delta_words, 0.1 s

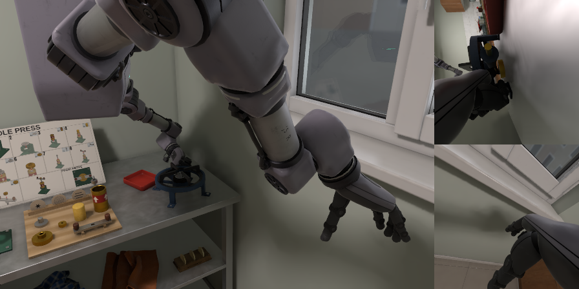R 249 374 499, 0 100 0, 98 0 19, 96, tips 15 -12 123, 26 105 124, 5 106 125, -16 106 122, -40 102 103. L -111 659 1294, 83 52 -18, 18 5 98, 0, tips 32 -81 86, 30 -141 99, 5 -40 64, -11 -37 58, -27 -36 55. Base. Camera 674, 0 37 93, 100 1 0

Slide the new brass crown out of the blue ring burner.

R right 0 L right 1 down 2 away 1 tipaway 2t500497501i500504504m500501499r500500500l500500500
